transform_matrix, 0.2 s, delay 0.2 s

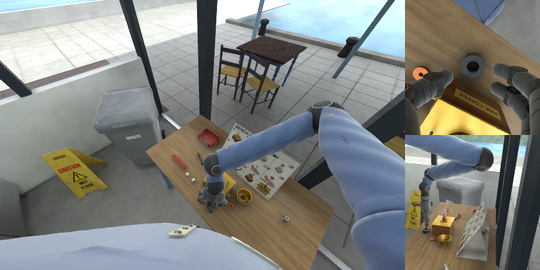R 363 38 87, 0 1 -100, -2 100 1, 57, tips 0 -40 177, 15 39 178, -15 39 178. Camera 130 19 946, 61 19 -77, 29 -96 0
matrix: -1.000 -0.017 -0.003 0.363 -0.017 1.000 0.012 0.038 0.002 0.012 -1.000 0.087; gripper: 0.057; thumb: 0.000 -0.040 0.177; index: 0.015 0.039 0.178; middle: -0.015 0.039 0.178

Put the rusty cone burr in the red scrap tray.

matrix: -1.000 -0.017 -0.004 0.364 -0.017 1.000 0.010 0.037 0.004 0.010 -1.000 0.094; gripper: 0.052; thumb: 0.000 -0.036 0.177; index: 0.015 0.035 0.178; middle: -0.015 0.035 0.178
